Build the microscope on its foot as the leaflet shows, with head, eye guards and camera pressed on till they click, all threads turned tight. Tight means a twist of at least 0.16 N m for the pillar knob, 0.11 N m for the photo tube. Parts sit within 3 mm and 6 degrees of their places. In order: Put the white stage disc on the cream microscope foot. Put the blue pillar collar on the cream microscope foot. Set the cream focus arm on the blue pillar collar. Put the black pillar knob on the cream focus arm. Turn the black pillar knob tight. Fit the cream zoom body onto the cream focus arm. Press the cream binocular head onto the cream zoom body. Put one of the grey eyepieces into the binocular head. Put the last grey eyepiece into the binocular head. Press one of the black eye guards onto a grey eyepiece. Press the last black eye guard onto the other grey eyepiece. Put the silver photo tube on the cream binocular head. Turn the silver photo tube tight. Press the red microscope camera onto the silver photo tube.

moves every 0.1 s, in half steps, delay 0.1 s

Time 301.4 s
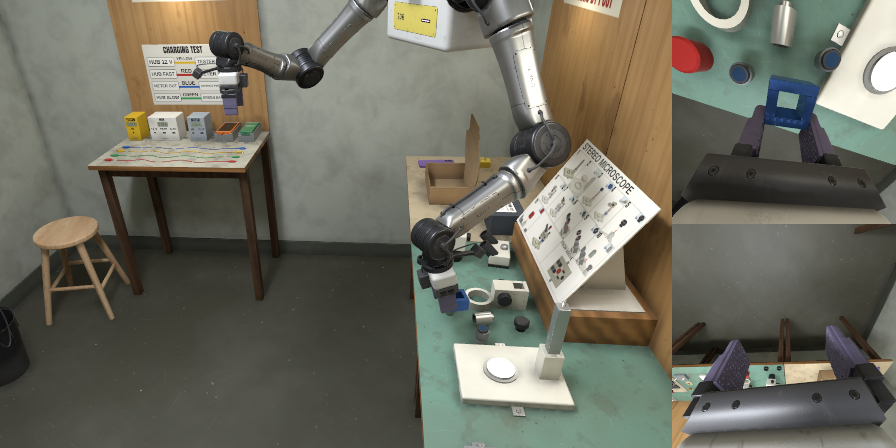C529 R423597607499600499498501600094e474580665 L562675474524597502509500400043e616595508

L563414440500510500500
L569422435501510498500
L570428431501510498500
L573436427500510500500e551442471
L576440427500510500500
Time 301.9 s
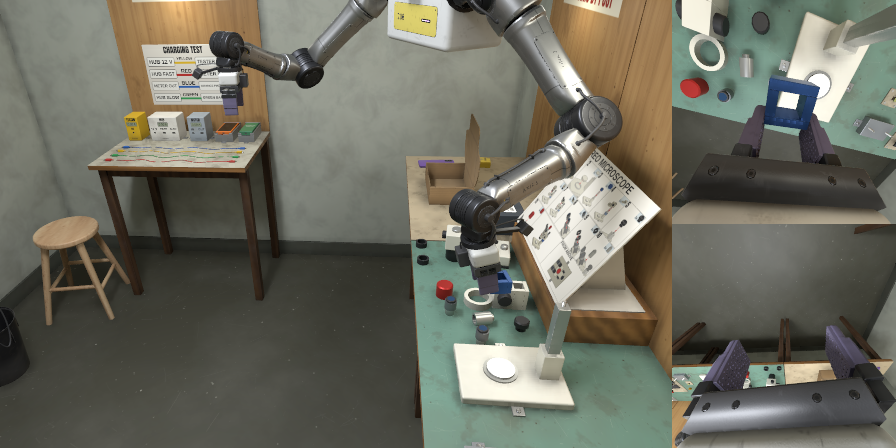C529 R423598607499600499498501600094e474580665 L579652457524597500501500400043e633579497

L578444427500512500500
L574452429500512500500
L559474442500508500500
L541498461498506499500
L521516481
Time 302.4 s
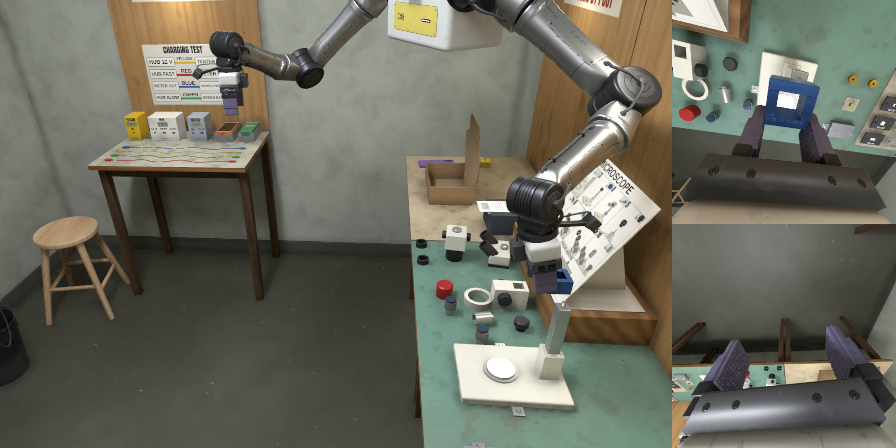C529 R423598607499600499498501600094e474580665 L598639439523597498491500400043e644565491

L508522493
L500516500
hold
hold
hold
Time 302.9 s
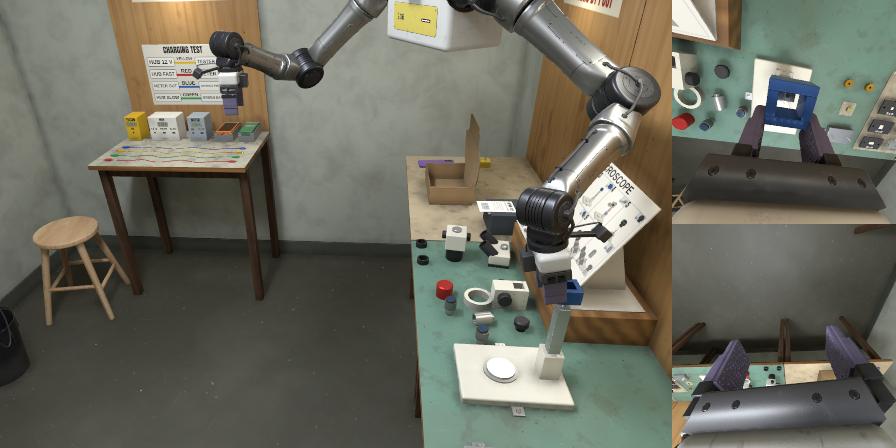C529 R423598607499600499498501600094e474580665 L601643436523597497489500401043e643566491

hold
L500514500
L501526498
L500526500
L500518500
L500516500502500501500
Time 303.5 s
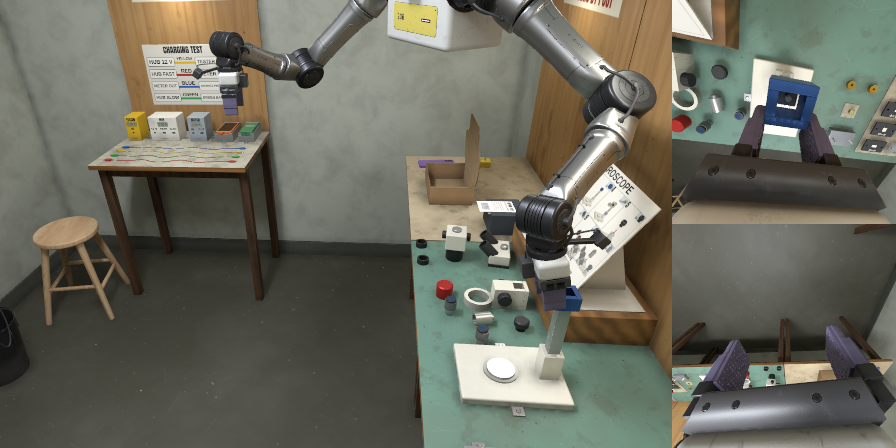C529 R423598607499600499498501600094e474580665 L601647436523597497490500401043e641568491

L500516500
L500510500
hold
hold
hold
L500520500
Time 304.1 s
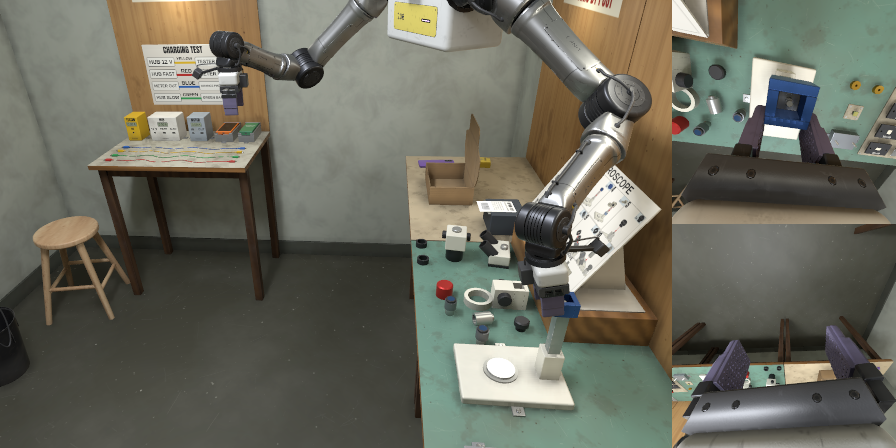C529 R423598607499600499498501600094e474580665 L601651436523597498490500401043e640569491

L500542500
L500558500498500499500
L500566500
L500572500
L500568500
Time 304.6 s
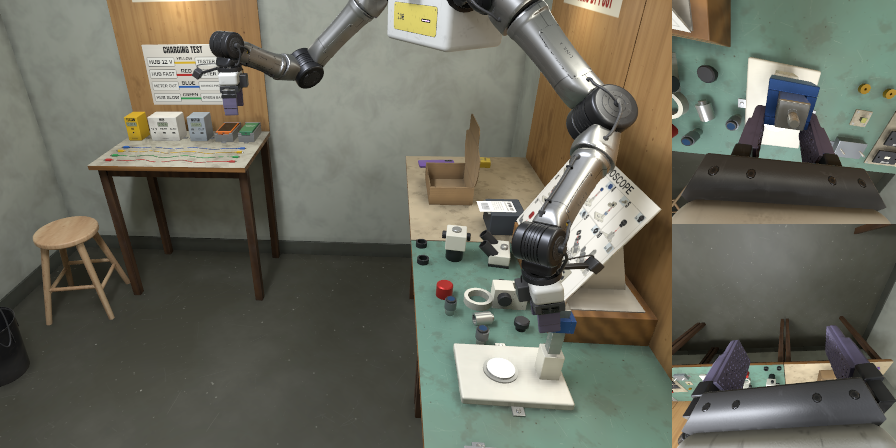C529 R423598607499600499498501600094e474580665 L601662436523597498490500401043e634575492

L500554500
L500538500
L500526500
L500518500
hold
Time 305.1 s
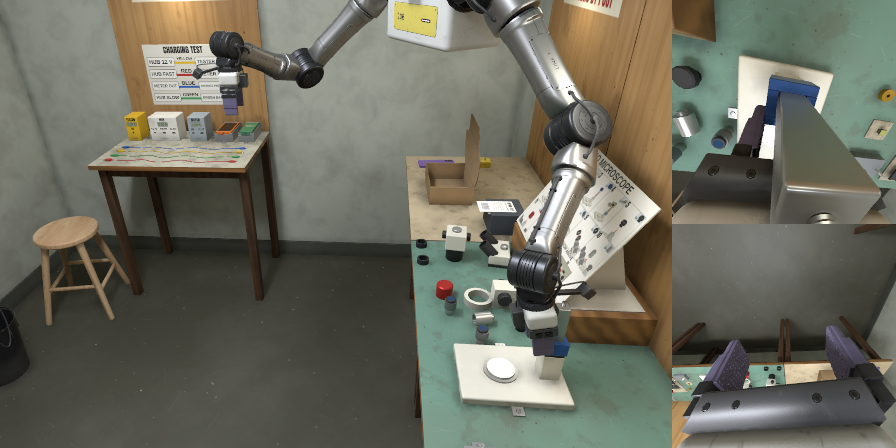C529 R423598607499600499498501600094e474580665 L601676436523597498490500401043e624582493

L500502500
hold
hold
L500502500502500501514
hold
L500502500500500500500
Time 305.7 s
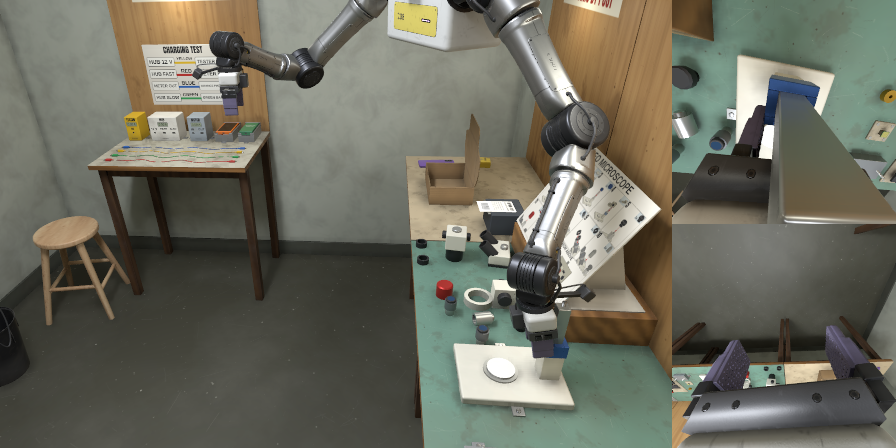C529 R423598607499600499498501600094e474580665 L601677436523597498490500401043e623583493

hold
hold
hold
hold
hold
L494474501
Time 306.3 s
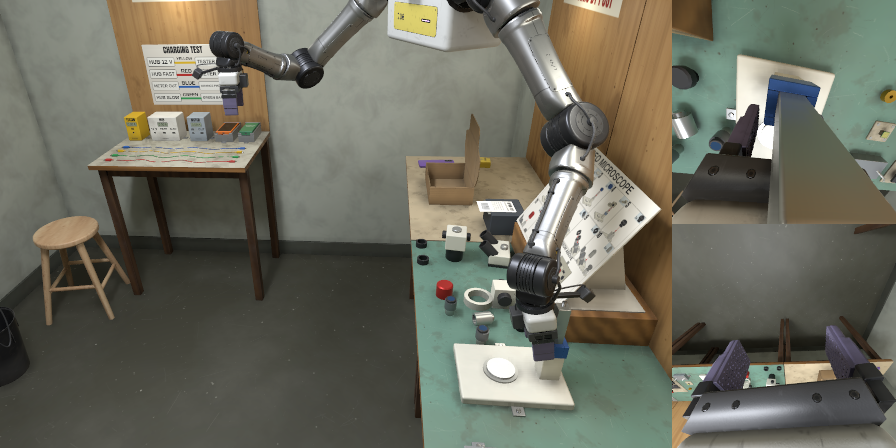C529 R423598607499600499498501600094e474580665 L601677436523597498490500401057e623583493

L490444503
L493412499e557462496
L496392502e563452494
L498380506e563442491
L498376509e560438492
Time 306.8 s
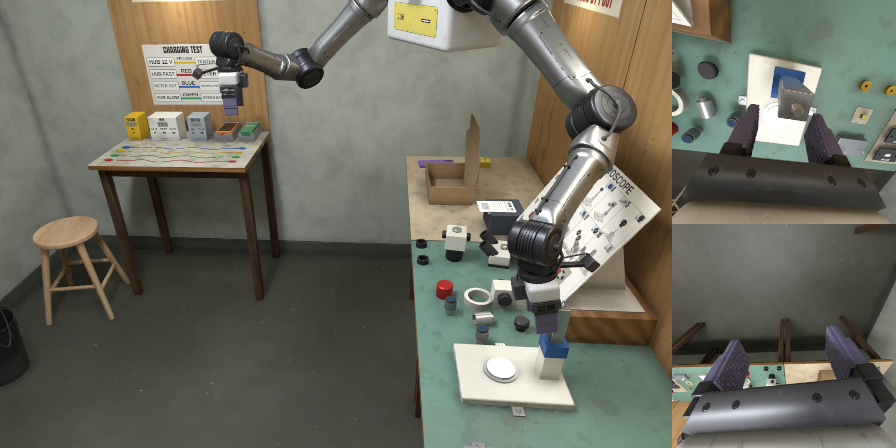C529 R423598607499600499498501600094e474580665 L599656437523597497490500401057e634575492

L498378519501500498500e555442495
L498382532501500496537e550448504
L499402556501500496500
L499434581499502494500
L503492599501502493500
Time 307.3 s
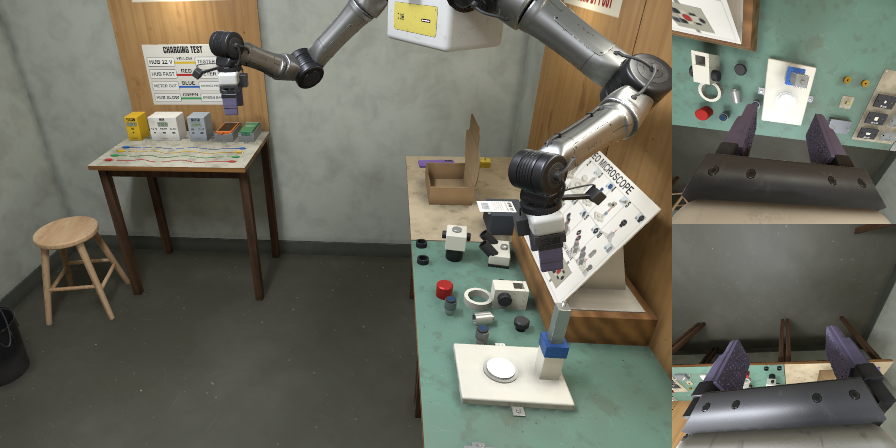C529 R423597607499600499498501600094e474580665 L599627446526597497489500401067e649560493

L503544602502500491500
L504574598501500493500
L503586589499502494500
L503590587499502494500
L503590584501502493500
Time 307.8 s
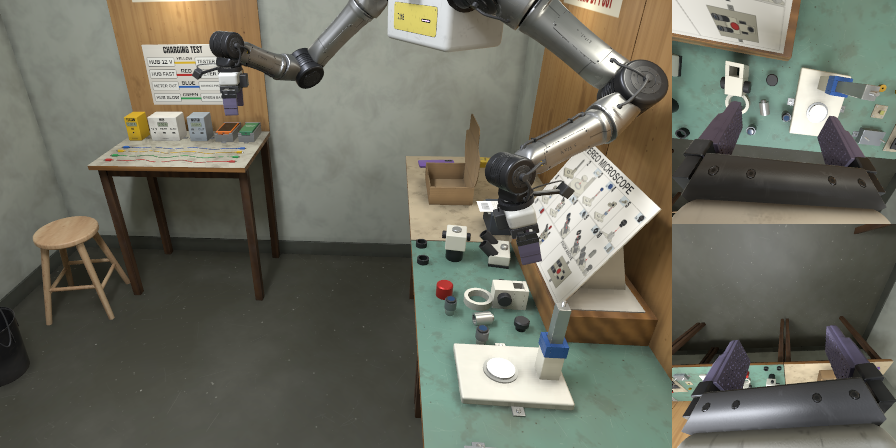C529 R423598607499600499498501600094e474580665 L600641472532595496487500401094e654565504

L503590584501502493500
L504592582499502494500
L505594578499502494500
L507592572499500494500
L506578553498500496500e477540545
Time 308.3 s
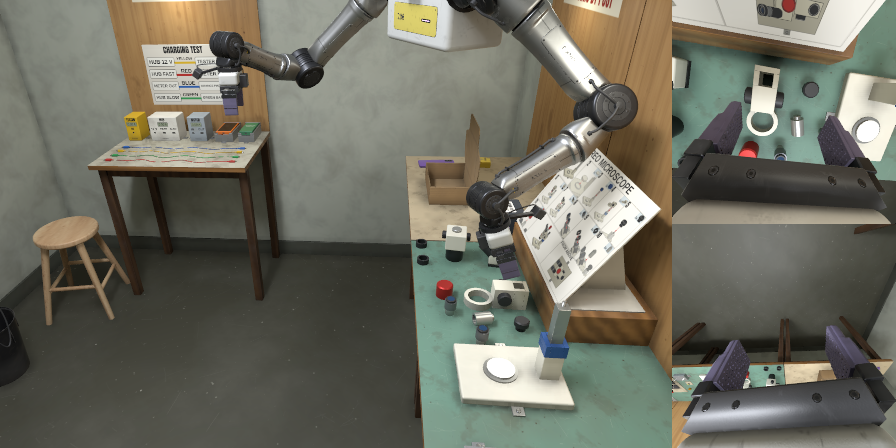C529 R423598607499600499498501600094e474580665 L601667494538592495486500401094e649578516

L507560533e480530535
L506542515
L505530504
L503516500
L501504498
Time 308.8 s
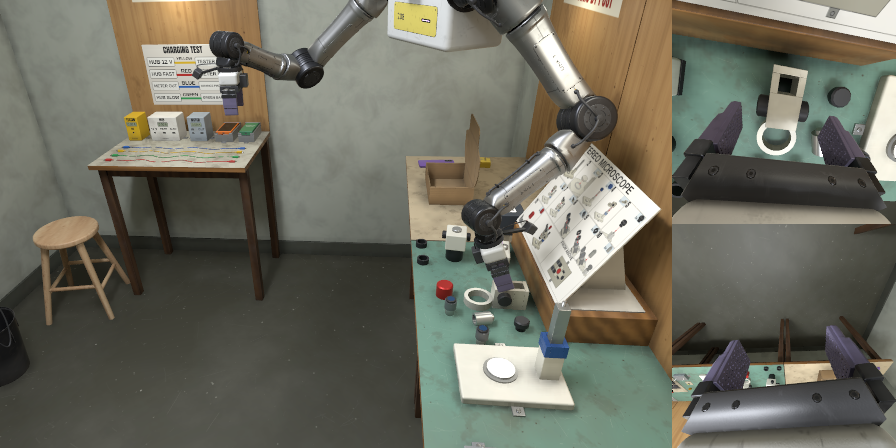C529 R423598607499600499498501600094e474580665 L603680501540592494486500401094e644586524

hold
hold
hold
L506522499
L508544499
L510554500
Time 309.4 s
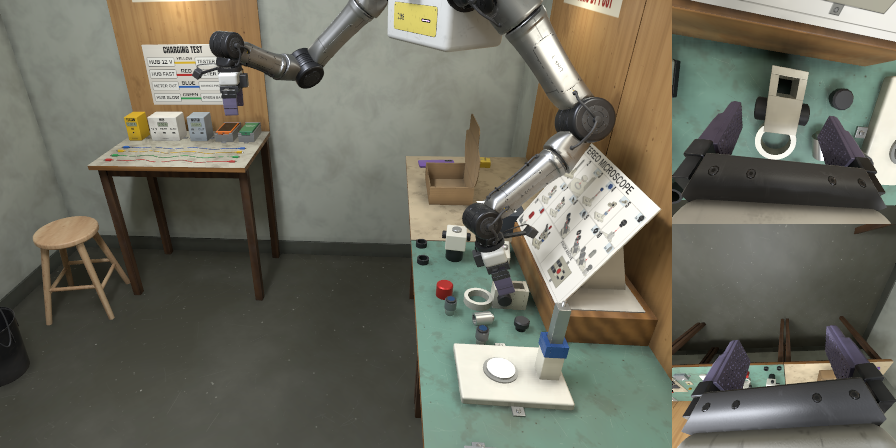C529 R423598607499600499498501600094e474580665 L604684500539592494486500401094e643586524

L508552499
L508542499501500498500
L506528499
L503514500
hold
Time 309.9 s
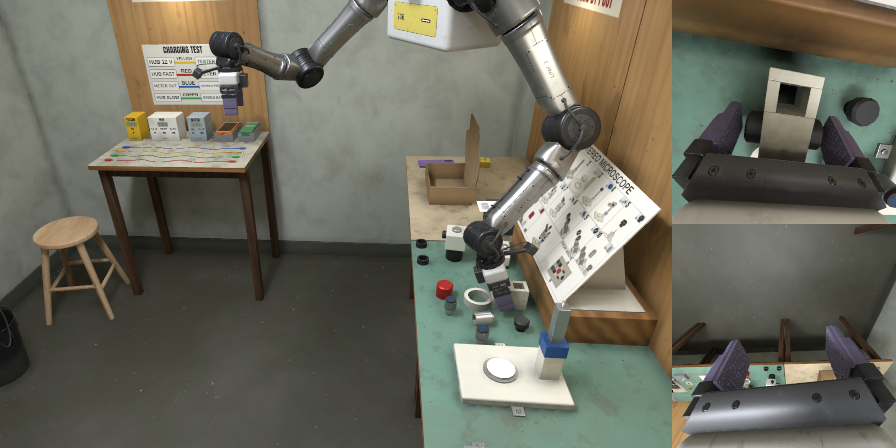C529 R423598607499600499498501600094e474580665 L605695500540591495486500401094e637591525

hold
L500500500500500500460
L500500500500500500460
L500500500500500500460
hold
L500500500500500500460
L500500500500500500460
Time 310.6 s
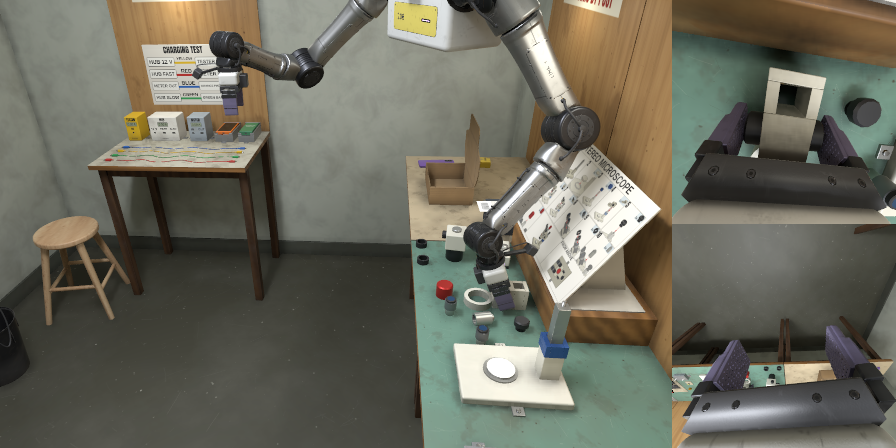C529 R423598607499600499498501600094e474580665 L605695500540591495486500401078e636591525

L500500500500500500490
L500500500500500500490
L500500500500500500490
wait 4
L500472500
L500444497
L502416478
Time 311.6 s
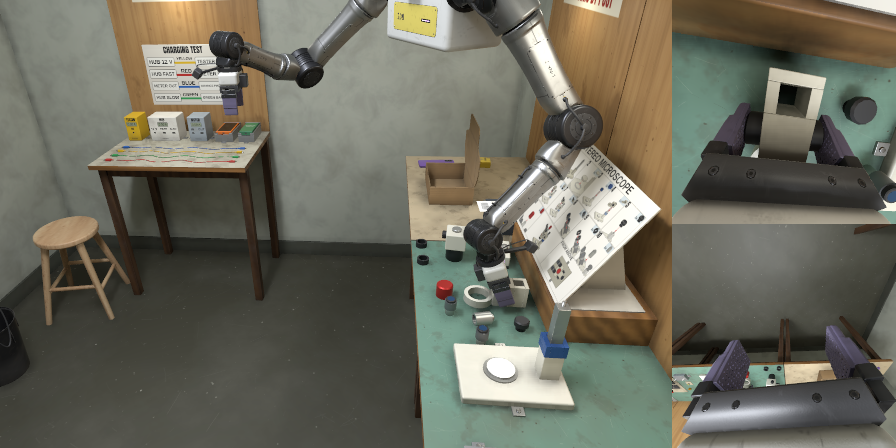C529 R423597607499600499498501600094e474580665 L605691501540592495486500401076e638590525

L498398458
L494396434500498500500
L493406418
L492416410
L492420404500498500500e504466447
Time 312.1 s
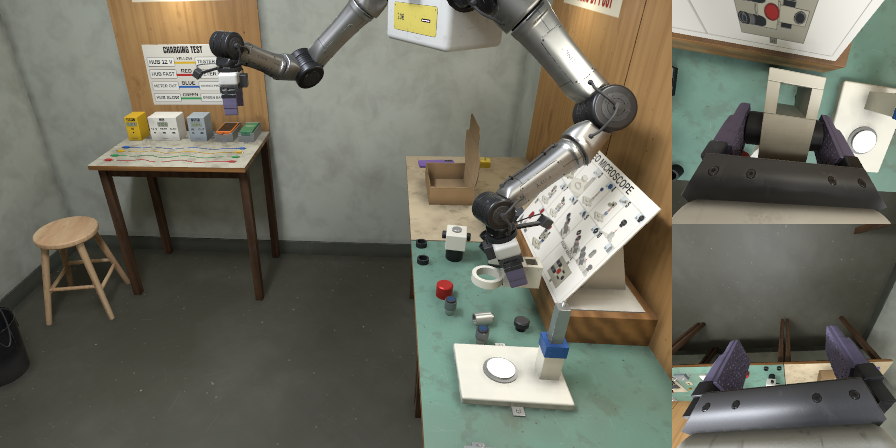C529 R423598607499600499498501600094e474580665 L604666485540592495487501401076e648578514

L491424401
L491426399498498499500
L491428396
L491428396
L491432396500498500500
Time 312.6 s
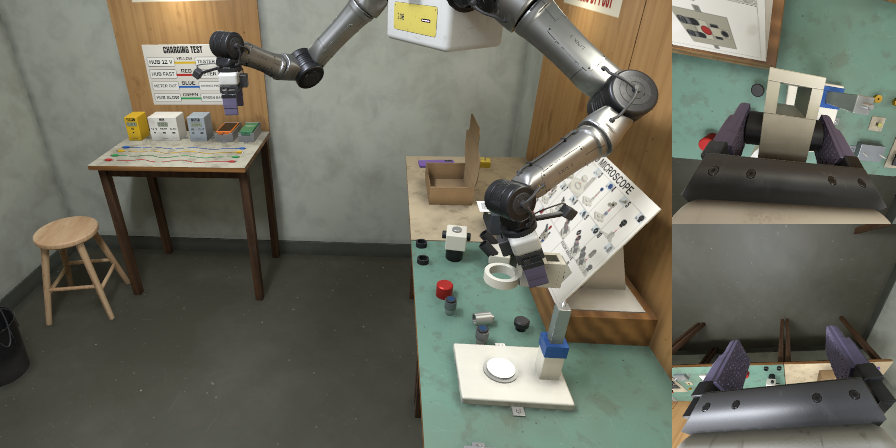C529 R423598607499600499498501600094e474580665 L602646458540592496488500401076e647569499

L491442399
L492464417498498499500
L495486442
L498508470
L499518489
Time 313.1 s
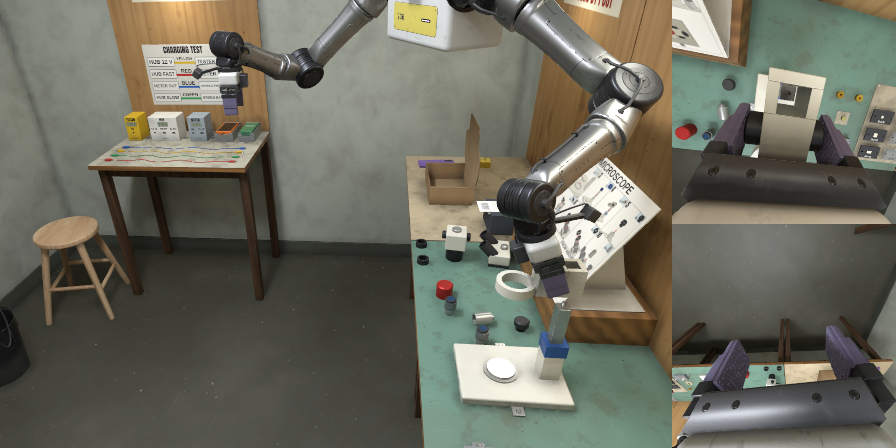C529 R423598607499600499498501600094e474580665 L600637437540591496490500401076e641563487

L500514500
L499504502
hold
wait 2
L501502498
L502508497
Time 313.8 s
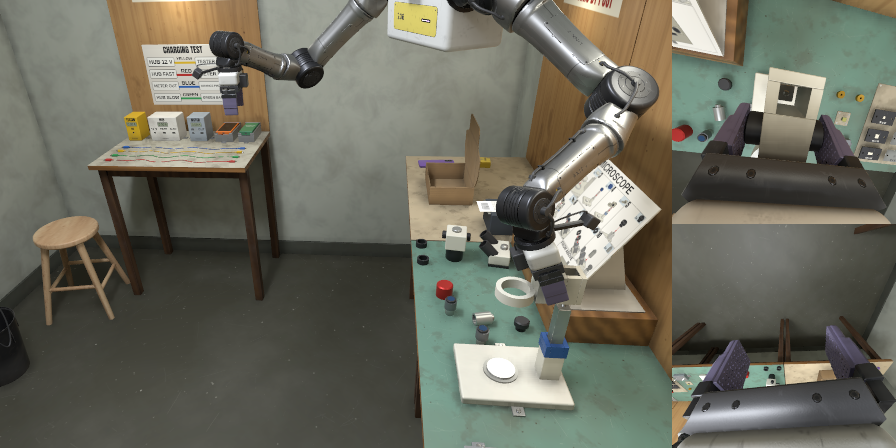C529 R423598607499600499498501600094e474580665 L600640436540591496490500401076e639565486

L501516498
L498520499
L498516499
L498512499
L500512500
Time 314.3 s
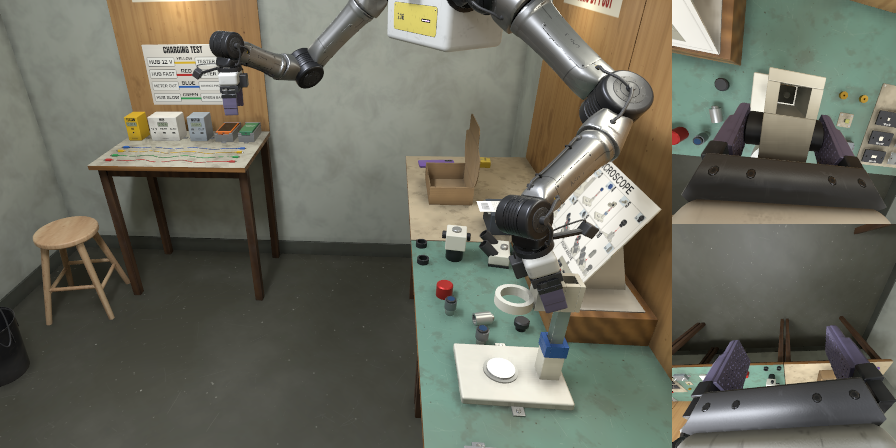C529 R423597607499600499498501600094e474580665 L600644436540591496490500401076e637567487

L498512499
L501506498
hold
hold
L498496499
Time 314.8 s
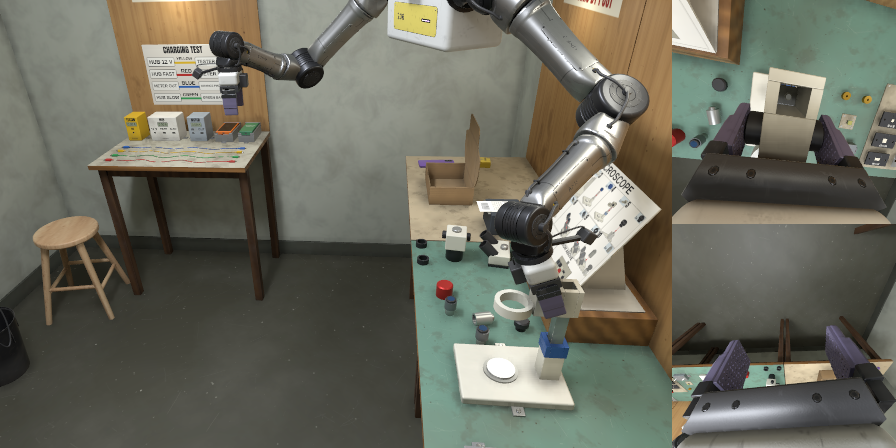C529 R423598607499600499498501600094e474580665 L600647436540591496490500401076e636568487

L498500499
L498518499
L500538500
L500554500
L498562499
L498554499
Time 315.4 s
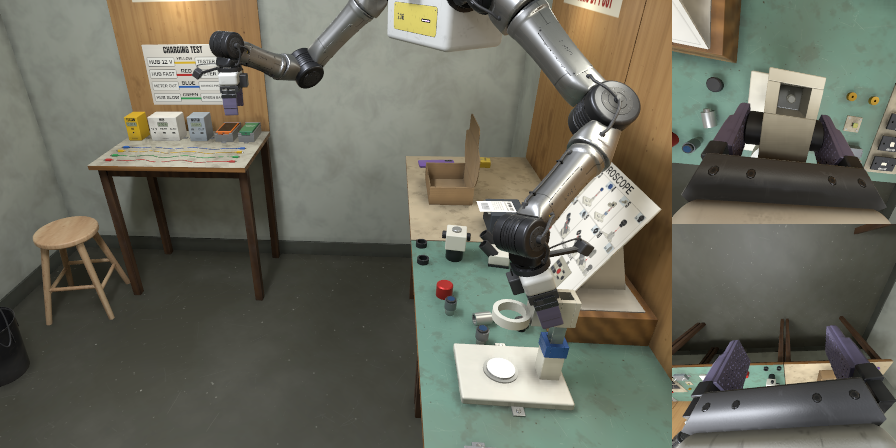C529 R423598607499600499498501600094e474580665 L600655436540591496490500401076e632573488

L498538499
L501524498
L500516500
L498506499
hold
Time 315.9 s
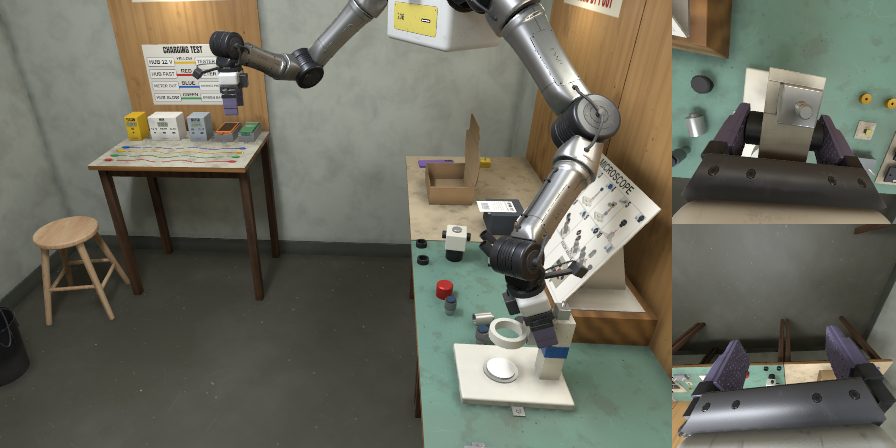C529 R423598607499600499498501600094e474580665 L600666436540591496490500401076e626578490

hold
L500504500500502503513
hold
hold
L500504500500500500500
hold
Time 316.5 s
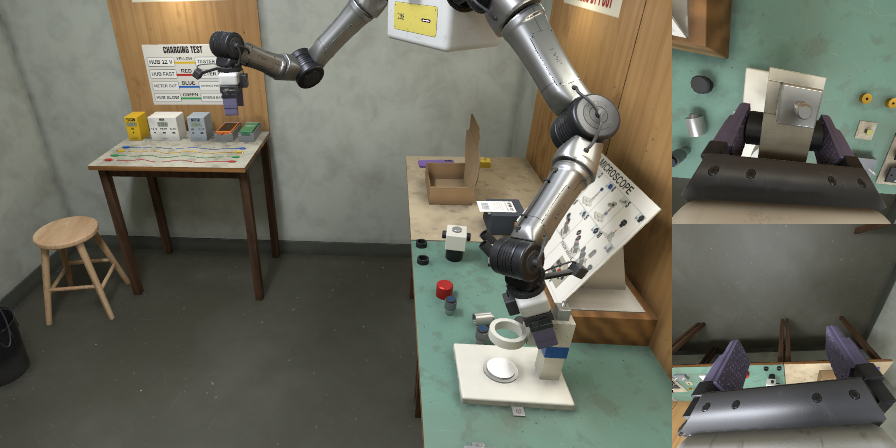C529 R423598607499600499498501600094e474580665 L600666436540591496489500401076e626578490

hold
hold
hold
L489474501
L479446501
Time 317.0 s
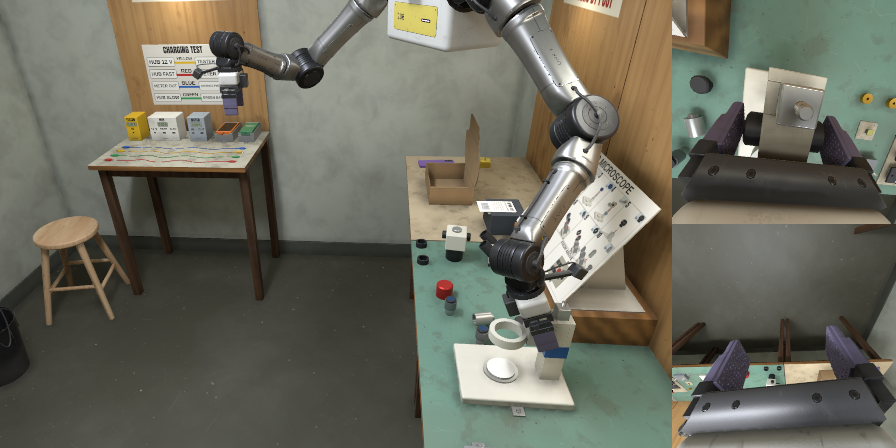C529 R423598607499600499498501600094e474580665 L600666436540591496490500401089e625578490

L475418503500498500500
L476406511500490503469e536468493
L489422527501470508500
L505450545500452513500
L515476555499442514500
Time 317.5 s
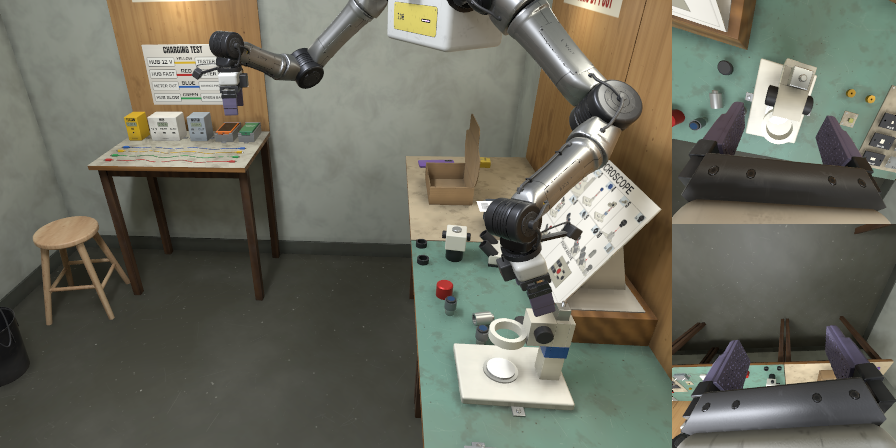C529 R423598607499600499498501600094e474580665 L595645440536593501504500400089e634571488

L517494556499438514500
L518504555496438515500
L519506553494438513500
L520508552493438512500
L519510551490440513500
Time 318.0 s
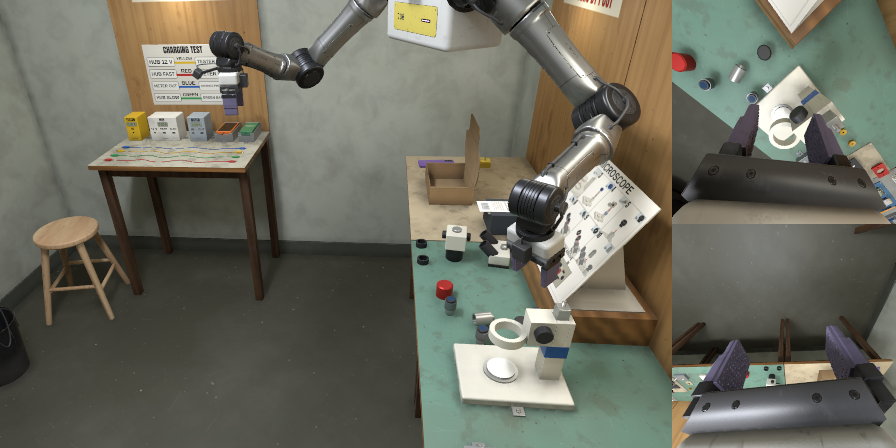C529 R423598607499600499498501600094e474580665 L600644455518597513558500419058e644577505

L518514548487440510500
L520518549488440508500e504534595
L520532549487440507500
L518550548487440507500
L518578542486446504500
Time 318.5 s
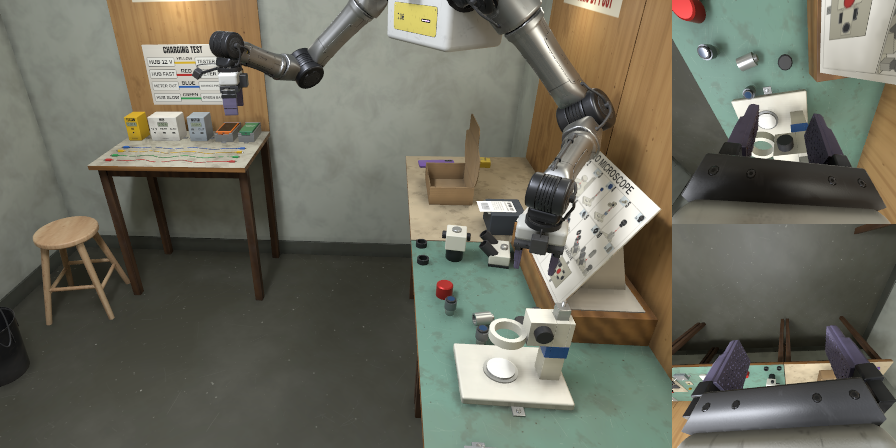C529 R423598607499600499498501600094e474580665 L605650468503600507593500463058e646585530

L515602535489454501500
L510614526492468501500
L506614515494482501500
L503596505497492500500
L500572503
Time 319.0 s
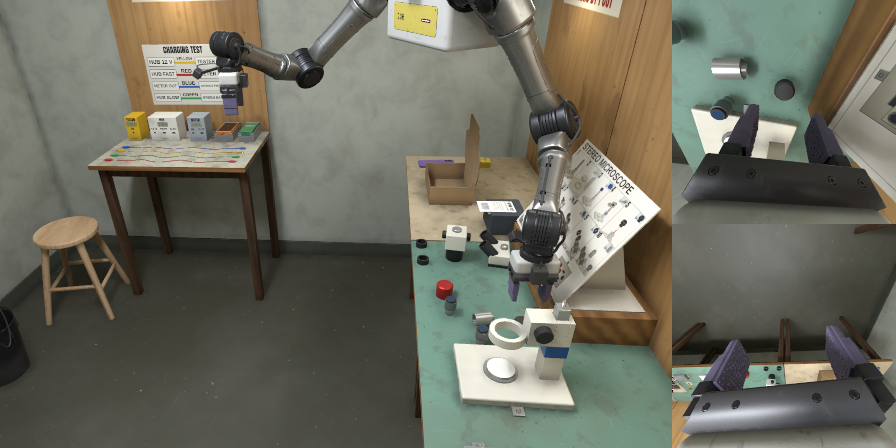C529 R423598607499600499498501600094e474580665 L608678475500600500600500495058e636595544

L500548500
L500530500
L500514500
hold
hold
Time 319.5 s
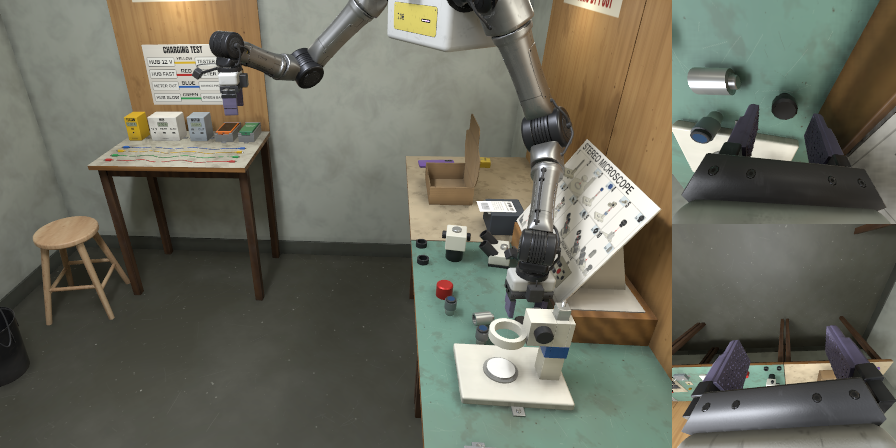C529 R423598607499600499498501600094e474580665 L608688476500600500600500495058e630598541

hold
L501516498
L501534498
L498538499500498500500
L500534500
L500528500
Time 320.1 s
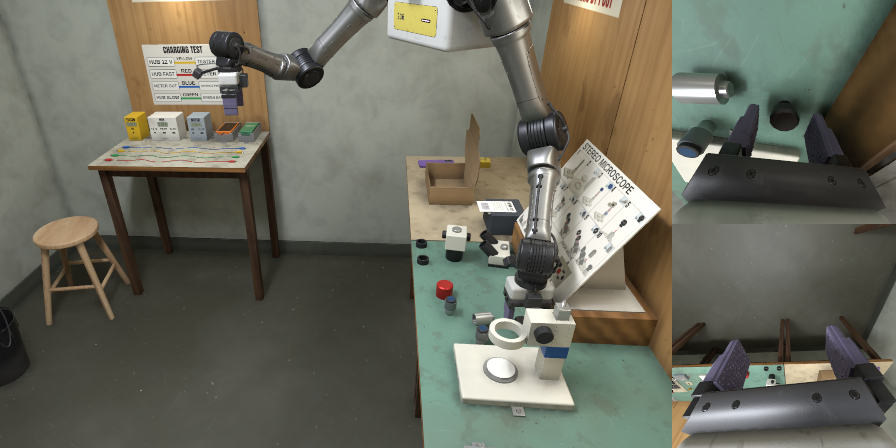C529 R423598607499600499498501600094e474580665 L608695476500600500600500496058e627599538

L500520500
L500510500
L500504500
hold
L500500500500500500460
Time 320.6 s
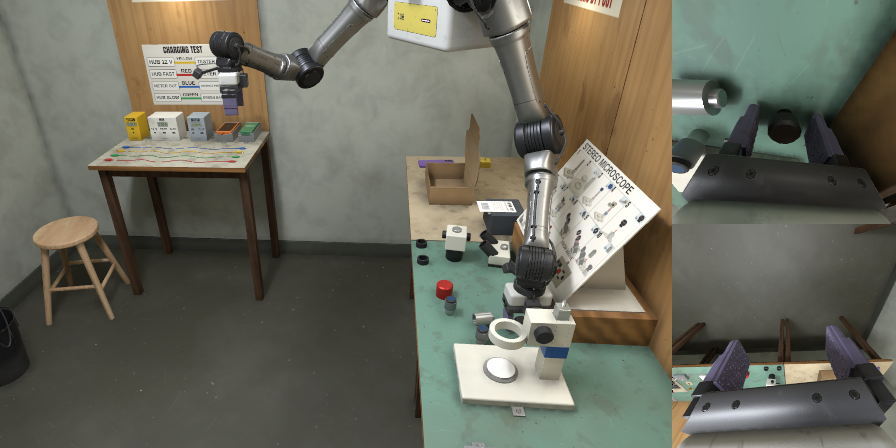C529 R423598607499600499498501600094e474580665 L608699475500600500600500496058e624600536

L500500500500500500460
L502500501500500500460
L502500501500500500460
L500500500500500500460
L500500500500500500464
hold
